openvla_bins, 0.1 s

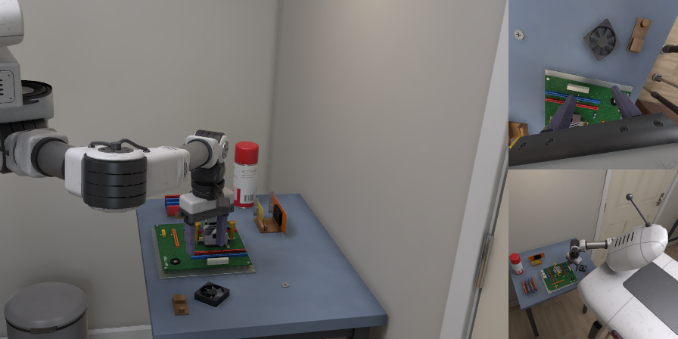R -105 162 1361, -6 93 37, -78 19 -60, 67. Base. Camera 725, 6 -93 -36

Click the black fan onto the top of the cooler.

132 139 113 129 111 121 155 128 128 128
